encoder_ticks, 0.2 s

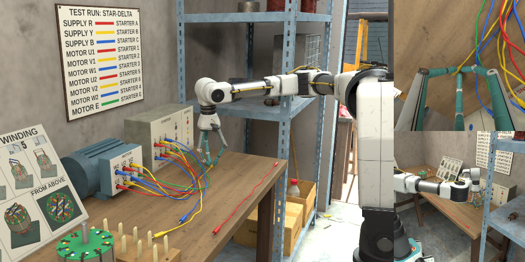R joints 87 60 -86 104 81 -91 35, 594 -382 21, -1 -9 -100, 99 15 -2, 11, tips 0 -13 198, 10 6 198, -10 6 198. Torso joints 276. Base. Camera 74 900 533, 40 -88 -27, -91 -41 -1
3035,2735,1066,3226,2965,1013,2443,11,0,-13,198,10,6,198,-10,6,198,276,0,0,2048

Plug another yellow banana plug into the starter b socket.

3019,2735,1062,3221,2953,1029,2441,15,0,-15,200,13,7,199,-13,7,199,276,0,0,2048
